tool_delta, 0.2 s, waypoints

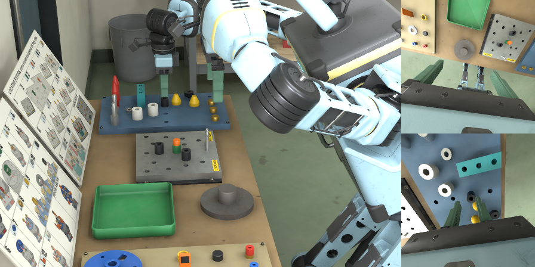R -110 799 1804, 0 100 -1, -9 1 100, 34. L 28 574 1321, 0 100 0, -9 0 100, 110. Base. Camera 855, 0 46 89, 100 0 0

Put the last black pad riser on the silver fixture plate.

R500508506499500500500 L500499500 B500500500
